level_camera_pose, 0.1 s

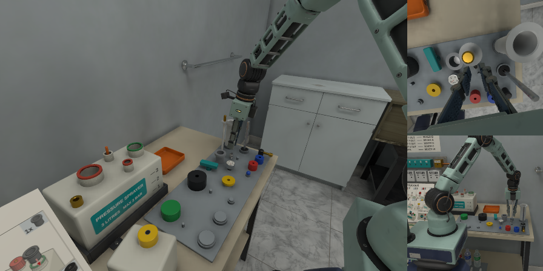R 127 387 671, -12 99 6, 44 0 90, 23. Base. Camera 1232, 2 47 88, 100 -3 0
R532597418488599506544500590023 B500500500

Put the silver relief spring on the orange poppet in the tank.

R532599418488599506544499590023
